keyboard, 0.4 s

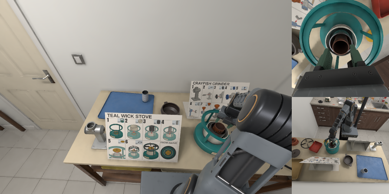R 446 549 378, 11 98 13, 78 0 -62, 52. Base. Head 2 43. Camera 751, 0 68 73, 100 0 0

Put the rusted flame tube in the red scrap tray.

> f2 w1 z22
